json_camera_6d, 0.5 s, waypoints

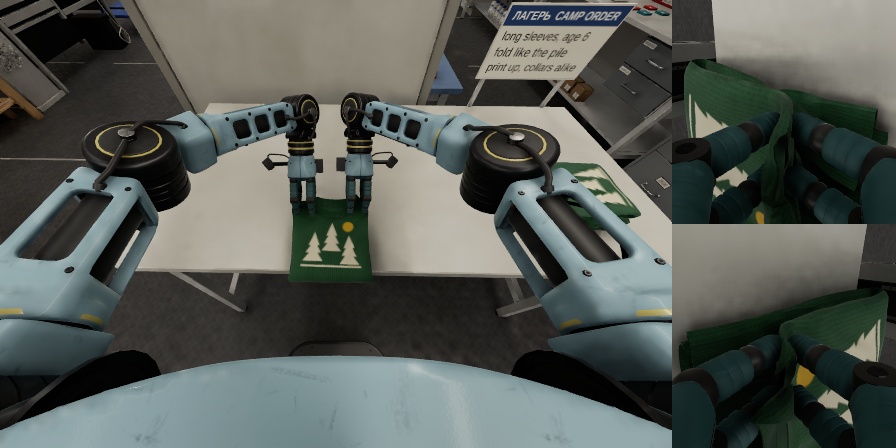R 54 -44 575, 0 92 40, 3 40 -92, 0, tips 19 -6 132, 19 9 133, -19 8 134, -19 -8 133. L -80 -39 573, 0 92 40, -2 -40 92, 0, tips 18 9 130, 19 -7 130, -19 -9 131, -19 7 129. Base. Head 0 57. Camera 529, 0 -54 -84
{"right": {"position": [0.054, -0.044, 0.575], "rotation": [1.000, -0.011, 0.024, 0.027, 0.400, -0.916], "gripper": 0.000, "thumb": [0.019, -0.006, 0.132], "index": [0.019, 0.009, 0.133], "middle": [-0.019, 0.008, 0.134], "ring": [-0.019, -0.008, 0.133]}, "left": {"position": [-0.080, -0.039, 0.573], "rotation": [-1.000, 0.011, -0.020, -0.023, -0.401, 0.916], "gripper": 0.000, "thumb": [0.018, 0.009, 0.130], "index": [0.019, -0.007, 0.130], "middle": [-0.019, -0.009, 0.131], "ring": [-0.019, 0.007, 0.129]}, "base": [0.000, 0.000, 0.000], "head": [0.000, 1.000]}

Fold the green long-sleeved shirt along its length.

{"right": {"position": [0.054, -0.036, 0.600], "rotation": [0.999, -0.019, 0.029, 0.034, 0.407, -0.913], "gripper": 0.000, "thumb": [0.019, 0.021, 0.114], "index": [0.019, -0.031, 0.103], "middle": [-0.019, -0.033, 0.102], "ring": [-0.019, 0.033, 0.102]}, "left": {"position": [-0.079, -0.031, 0.598], "rotation": [-0.999, 0.013, -0.032, -0.035, -0.408, 0.912], "gripper": 0.000, "thumb": [0.018, -0.013, 0.117], "index": [0.019, 0.025, 0.107], "middle": [-0.019, 0.025, 0.107], "ring": [-0.019, -0.024, 0.107]}, "base": [0.000, 0.000, 0.000], "head": [0.000, 1.000]}
